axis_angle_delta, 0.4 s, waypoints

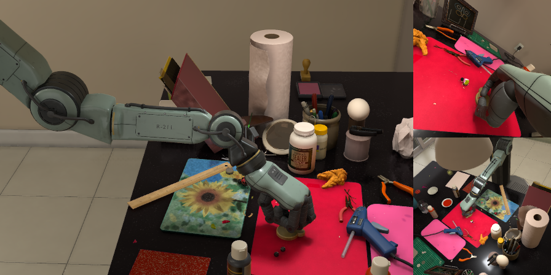R 117 -745 10, -2 -6 -100, -32 -95 7, 0, tips 22 43 129, 25 66 131, 8 52 83, -14 49 73. Camera -845 -750 783, 85 16 -50, 17 -99 -2

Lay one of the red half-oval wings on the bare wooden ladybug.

position: -0.1 -0.1 -0.4; rotation: -1.00 0.00 0.02 0.3; thumb: 0.0 0.1 -0.1; index: 0.0 -0.3 -0.1; middle: 0.0 0.0 0.1; ring: 0.0 0.0 0.0
